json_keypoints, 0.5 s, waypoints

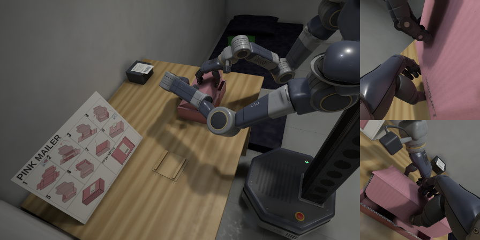R 504 -4 920, 11 1 -99, 99 9 11, 60, tips 15 8 124, 21 83 125, 4 83 125, -12 83 122, -27 86 109. L 623 25 844, 12 -8 -99, -10 99 -10, 40, tips 14 -19 125, 21 -74 125, 4 -74 125, -12 -75 121, -27 -77 109. Base. Camera 200 736 1613, 37 -54 -76, -90 -42 -14
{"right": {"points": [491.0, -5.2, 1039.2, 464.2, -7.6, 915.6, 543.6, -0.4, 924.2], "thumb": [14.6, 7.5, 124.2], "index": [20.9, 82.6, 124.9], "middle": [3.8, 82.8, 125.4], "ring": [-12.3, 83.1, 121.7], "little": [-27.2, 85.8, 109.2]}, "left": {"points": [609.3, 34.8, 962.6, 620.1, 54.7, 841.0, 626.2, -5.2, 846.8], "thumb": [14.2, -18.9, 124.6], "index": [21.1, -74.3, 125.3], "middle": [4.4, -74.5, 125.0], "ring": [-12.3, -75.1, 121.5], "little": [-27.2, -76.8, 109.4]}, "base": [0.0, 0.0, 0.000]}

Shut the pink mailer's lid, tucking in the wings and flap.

{"right": {"points": [454.9, -7.0, 996.0, 458.7, -6.3, 871.4, 522.7, -1.0, 891.6], "thumb": [15.5, 15.5, 124.2], "index": [20.9, 78.2, 124.8], "middle": [3.8, 81.1, 124.4], "ring": [-12.3, 77.1, 121.7], "little": [-27.2, 78.8, 109.2]}, "left": {"points": [609.8, 34.9, 962.3, 620.4, 54.6, 840.6, 626.5, -5.1, 846.4], "thumb": [15.3, -18.9, 123.9], "index": [21.0, -73.9, 125.2], "ring": [-12.3, -75.7, 121.4], "little": [-27.2, -76.6, 109.4]}, "base": [-0.1, 0.2, 0.000]}
